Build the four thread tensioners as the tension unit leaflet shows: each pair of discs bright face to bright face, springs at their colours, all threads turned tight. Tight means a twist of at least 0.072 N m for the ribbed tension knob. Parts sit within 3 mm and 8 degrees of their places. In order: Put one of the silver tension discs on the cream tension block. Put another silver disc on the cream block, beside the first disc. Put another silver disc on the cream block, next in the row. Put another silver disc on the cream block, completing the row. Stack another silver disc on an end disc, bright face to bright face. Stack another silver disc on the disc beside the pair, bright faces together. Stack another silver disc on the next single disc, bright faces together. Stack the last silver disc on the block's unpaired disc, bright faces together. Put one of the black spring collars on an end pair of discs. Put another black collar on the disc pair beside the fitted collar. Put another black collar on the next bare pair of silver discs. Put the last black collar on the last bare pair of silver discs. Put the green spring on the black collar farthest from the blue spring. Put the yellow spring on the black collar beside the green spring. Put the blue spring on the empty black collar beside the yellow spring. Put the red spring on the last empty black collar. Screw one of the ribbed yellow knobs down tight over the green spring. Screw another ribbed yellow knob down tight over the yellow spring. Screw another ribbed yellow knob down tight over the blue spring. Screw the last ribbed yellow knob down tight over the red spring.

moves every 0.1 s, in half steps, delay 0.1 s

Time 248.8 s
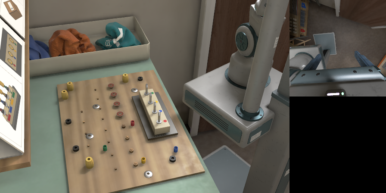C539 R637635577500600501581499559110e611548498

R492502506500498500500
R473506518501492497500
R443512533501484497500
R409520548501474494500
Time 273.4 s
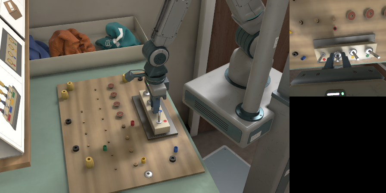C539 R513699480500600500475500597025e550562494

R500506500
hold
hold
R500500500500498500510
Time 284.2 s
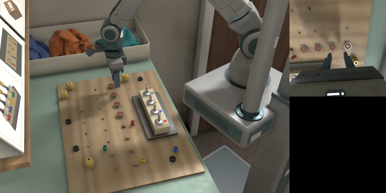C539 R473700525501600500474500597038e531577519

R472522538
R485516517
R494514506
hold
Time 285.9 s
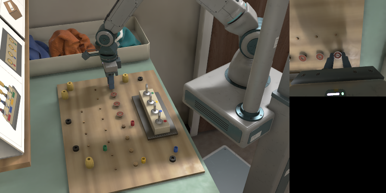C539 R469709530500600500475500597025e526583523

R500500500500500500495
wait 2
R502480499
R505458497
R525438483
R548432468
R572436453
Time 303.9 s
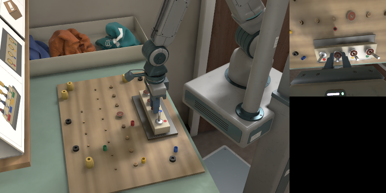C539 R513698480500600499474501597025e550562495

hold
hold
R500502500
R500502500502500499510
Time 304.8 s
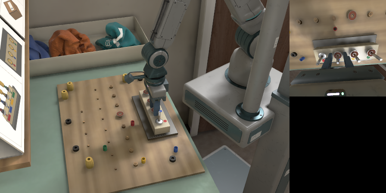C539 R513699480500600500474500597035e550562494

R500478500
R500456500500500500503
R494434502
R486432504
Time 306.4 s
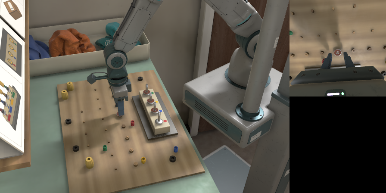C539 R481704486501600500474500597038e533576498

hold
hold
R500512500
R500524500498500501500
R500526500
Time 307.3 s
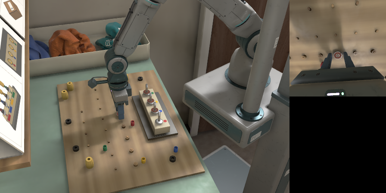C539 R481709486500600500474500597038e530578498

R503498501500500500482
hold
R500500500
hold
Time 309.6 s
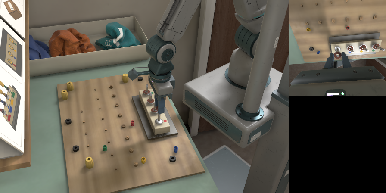C539 R517686467500600500473500596025e562557492

hold
hold
hold
R501504497
R501508497
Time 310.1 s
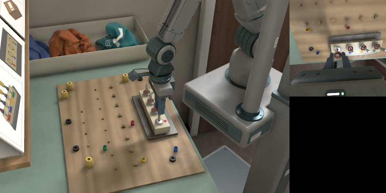C539 R517687467500600500474500596025e561557491

R499510498
R500510500
R500518500
R500526500
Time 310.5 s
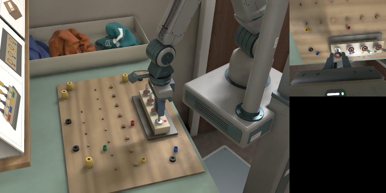C539 R517689467500600500473500596025e559558490

R500536500
R500538500
R500534500
R500522500
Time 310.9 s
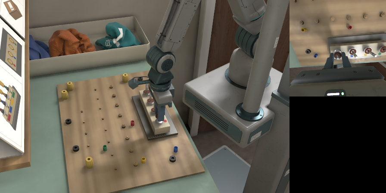C539 R517695467500600500473500596025e554561488

R500510500
R500506500
hold
hold
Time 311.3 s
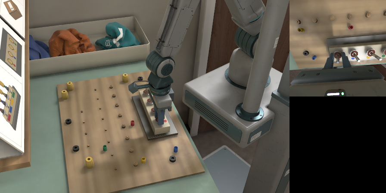C539 R517699467500600500473500596025e552563487

hold
R500500500500500500510
hold
hold
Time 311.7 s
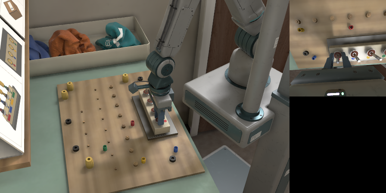C539 R517699467500600500473500596035e552563487

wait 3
R500482500
R500460500500500500497
R498432504
R497418514
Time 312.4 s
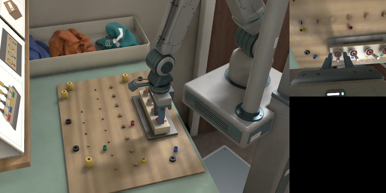C539 R516695467500600500473500596031e555561489

R493426536
R488450561
R481480587
R478502601e497498531
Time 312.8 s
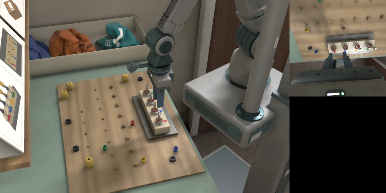C539 R515681476500600500473500596032e565554498

R477514606e485502529
R475516608e480506532
R476516609500502500500e477508537
R476516609
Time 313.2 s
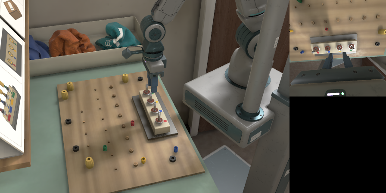C539 R510683497500600500473500596032e562555505

R475514608
R475514608
R476516609
R477518606
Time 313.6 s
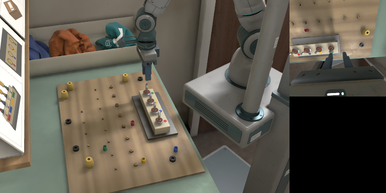C539 R505686519500600500474500597032e556558514

R477526604
R478538596
R483556576
R490568550
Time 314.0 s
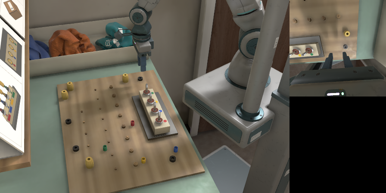C539 R500692540500600500474500597032e548564525

R497562524
R498546508
R500528500
R500516500499500503500
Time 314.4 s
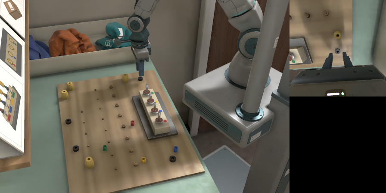C539 R499704544500600500474500597032e541570529

R502508499
hold
hold
hold
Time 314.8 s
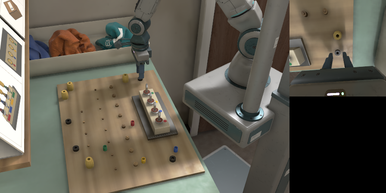C539 R499705544499600500474500597032e541571530

hold
R500512500
R500524500499500498500
R500526500
R500518500
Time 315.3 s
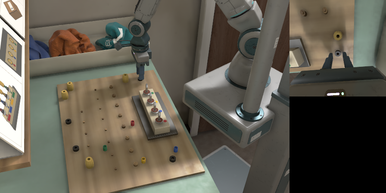C539 R499708544500600500474500597032e538573531

R500508500
hold
hold
R500500500502500499481
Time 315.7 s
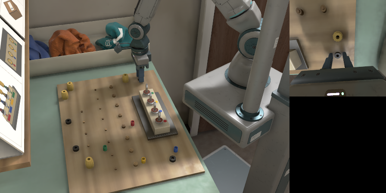C539 R499710544500600500474500597032e538574531

hold
R500500500500500500500
hold
hold
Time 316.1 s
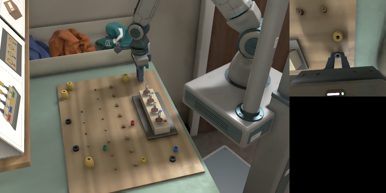C539 R499710544500600500474500597019e537574531

hold
R501482497
R501462494
R505438475
R508428451
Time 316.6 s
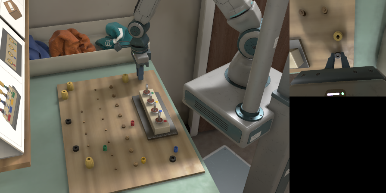C539 R499706544500600500474500597019e540571530

R514430426e549450436
R516440412e547458433
R517448402e546462439
R516452405e548468449
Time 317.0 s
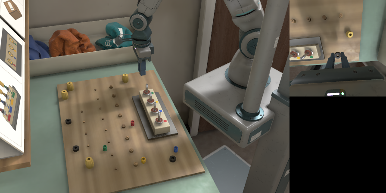C539 R502692528500600500474500597019e552560516

R517458410e543474457
R515468421
R511482440
R507496460
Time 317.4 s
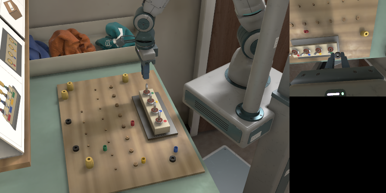C539 R505684511500600500474500597019e559556508

R505506478
R502512489500500500500
R501512497
R500510500
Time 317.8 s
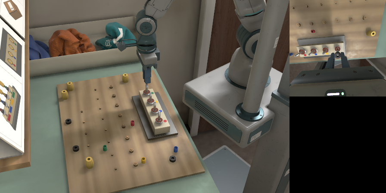C539 R506685506500600500474500597019e558556507

hold
hold
hold
R500504500
R500508500
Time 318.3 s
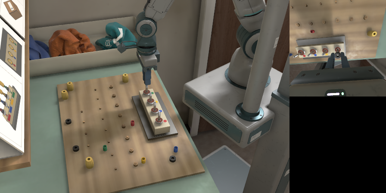C539 R506686506500600500474500597019e557557507

R500512500
R500512500
R500518500
R500524500
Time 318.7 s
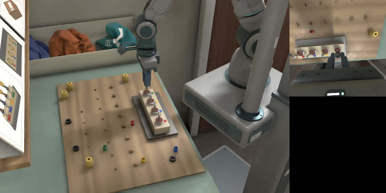C539 R506689506500600500474500597019e555558507

R500532500
R500534500
R503528501
R500518500
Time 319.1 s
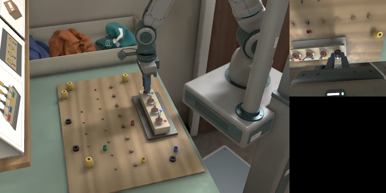C539 R506694506500600500474500597019e551560507

R500510500
R500506500
hold
R500502500
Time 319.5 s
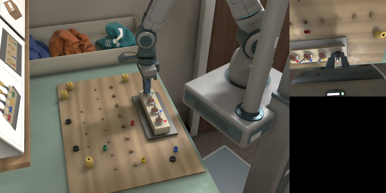C539 R506697506500600500474500597019e549562507

hold
hold
R500502500500500500510
hold
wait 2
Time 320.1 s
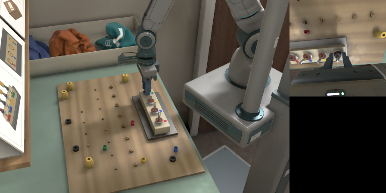C539 R506697506500600500474500597029e548562507

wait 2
R500478500
R499458498500500500503
R491444497
R476450492
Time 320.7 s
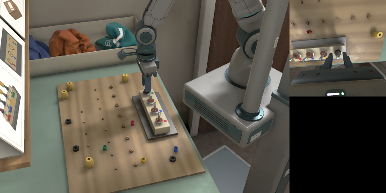C539 R505690506500600500474500597032e554559507

R443472480
R415496465
R398518458
R392526456
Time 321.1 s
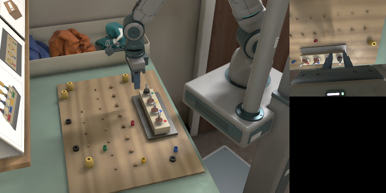C539 R493687501500600500474500597032e551560505

R392528456
R390528458
R390528458
R390528458
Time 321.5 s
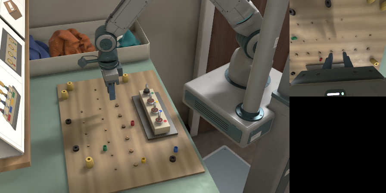C539 R468693491501600500474500597032e532576500

R392528456
R392528456
R394528460e441594469
R402528461
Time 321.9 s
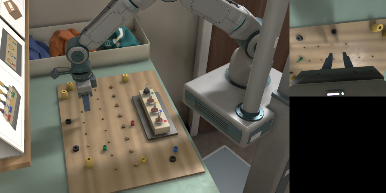C539 R447699483501600500474500597032e519593495

R425528470
R451524480
R475518490
R489512495
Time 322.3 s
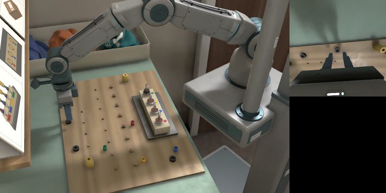C539 R436703478501600500474500597032e513605492

R497508499
hold
hold
hold
R501512502
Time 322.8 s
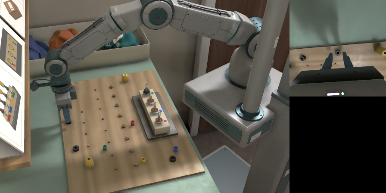C539 R435705478500600500474500597032e513608492

R501526502
R500530500502500499500
R500520500
R500508500
